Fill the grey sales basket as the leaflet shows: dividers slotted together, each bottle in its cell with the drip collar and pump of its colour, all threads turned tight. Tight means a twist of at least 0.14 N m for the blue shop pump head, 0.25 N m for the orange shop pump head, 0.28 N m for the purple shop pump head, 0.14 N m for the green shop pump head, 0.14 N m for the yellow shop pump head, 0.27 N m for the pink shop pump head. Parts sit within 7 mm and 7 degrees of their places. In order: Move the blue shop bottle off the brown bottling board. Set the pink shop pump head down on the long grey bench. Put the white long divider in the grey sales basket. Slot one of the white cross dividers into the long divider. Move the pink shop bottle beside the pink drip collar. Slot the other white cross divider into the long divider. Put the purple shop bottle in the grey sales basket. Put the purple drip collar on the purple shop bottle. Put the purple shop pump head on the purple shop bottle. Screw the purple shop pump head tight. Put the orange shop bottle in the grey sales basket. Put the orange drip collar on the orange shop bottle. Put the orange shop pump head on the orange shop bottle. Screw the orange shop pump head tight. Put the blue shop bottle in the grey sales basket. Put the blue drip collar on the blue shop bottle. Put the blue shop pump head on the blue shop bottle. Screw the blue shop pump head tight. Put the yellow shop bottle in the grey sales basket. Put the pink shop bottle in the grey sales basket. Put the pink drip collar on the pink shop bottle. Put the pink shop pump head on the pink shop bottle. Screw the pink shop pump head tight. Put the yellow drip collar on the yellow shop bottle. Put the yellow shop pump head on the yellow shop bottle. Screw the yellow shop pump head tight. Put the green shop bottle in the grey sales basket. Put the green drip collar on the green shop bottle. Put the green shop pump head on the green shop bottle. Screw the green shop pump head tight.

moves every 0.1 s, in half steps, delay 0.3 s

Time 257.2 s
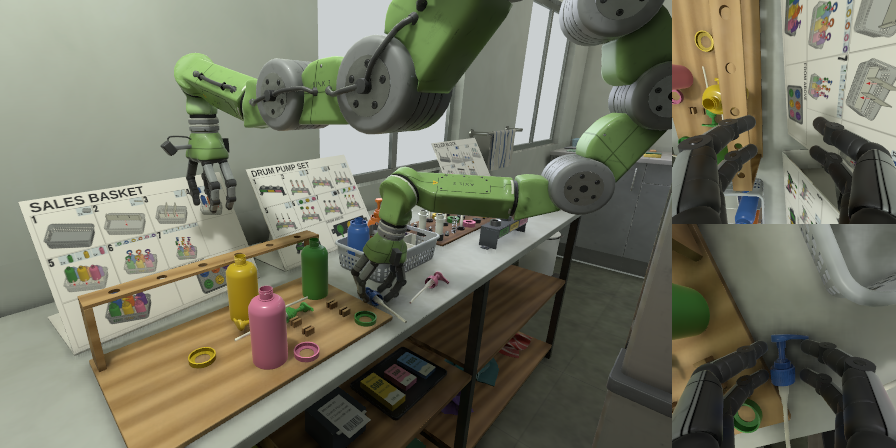C518 R520602440480598509593516532037t518474647i518527646m482527646r482474645e607532412 L431549447500600500431500572062t518539646i518461646m482461646r482539646e485495393

R502502499502500499500r500498501
R502502499503498497500r500497501
R501502497502494495500
R501502497502488495500r500497502
R501504497504486492500
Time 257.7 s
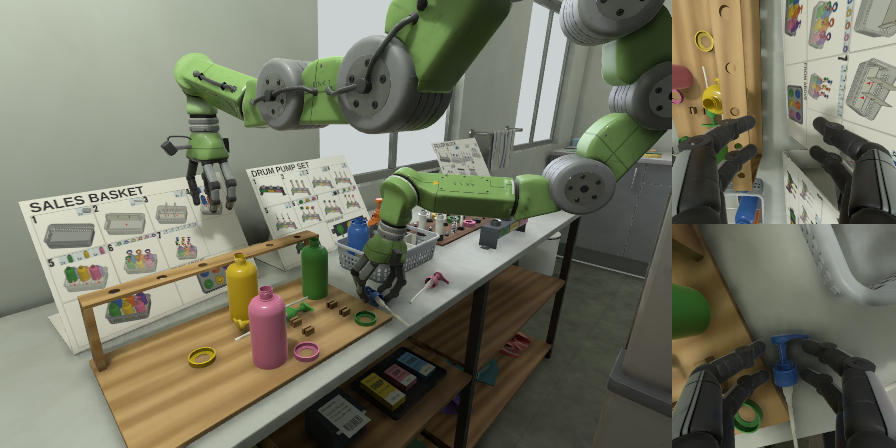C518 R520602440481598509593515533038t518473647i518527647m482527646r482474646e607532412 L431549447500600500431500572062t518539646i518461646m482461646r482539646e485495393

R503504497502490493500
R505506496502494495500r500497502
R505506496
R505506496501498497500
hold
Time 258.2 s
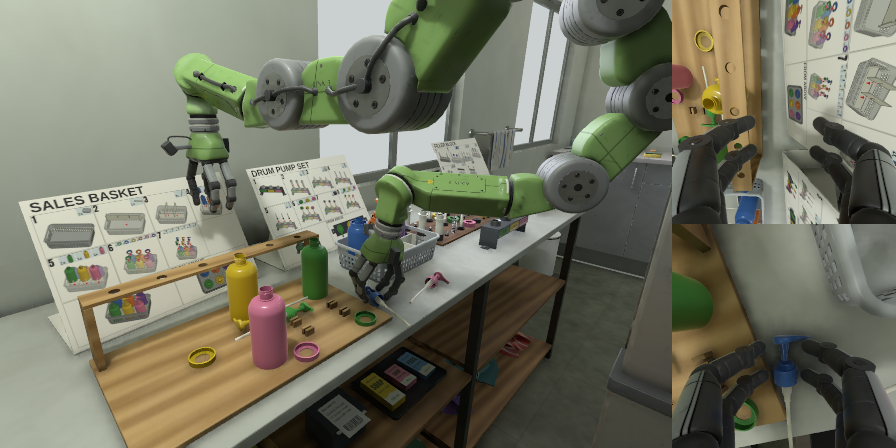C518 R520601440484598509590511541038t518473647i518527647m482527646r482474646e604532413 L431549447500600500431500572062t518539646i518461646m482461646r482539646e485495393

Rr500496501
hold
R507510495
R508512493
hold
Rr500496502
Rr500496502
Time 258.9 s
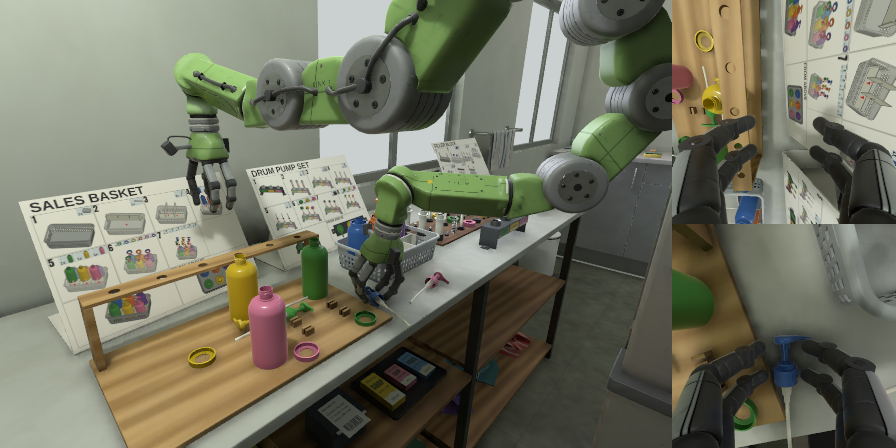C518 R520601439483598510590511542038t518473647i518527647m482527646r482474646e604532413 L431549447500600500431500572062t518539646i518461646m482461646r482539646e485495393

hold
hold
R506506498
R502502499500500500500
R502500499r500496502
hold
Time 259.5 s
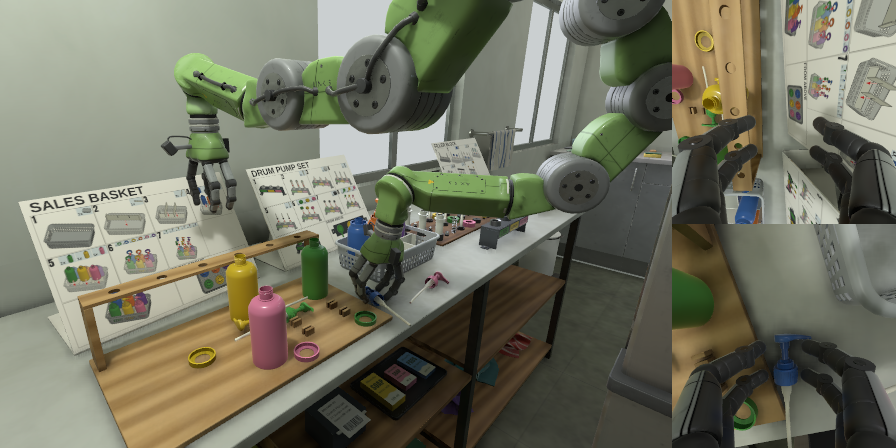C518 R520601439484598509590511542038t518473647i518527647m482527646r482473646e604532413 L431549447500600500431500572062t518539646i518461646m482461646r482539646e485495393

R502502499502500499500
hold
Rt500503500i500497500m500498500r500502500
Rt500505500i500494500m500496500r500506500
R502502499t500505500m500496500r500506499
Rt500505500i500494500m500496500r500507499
Rm500496500r500507499
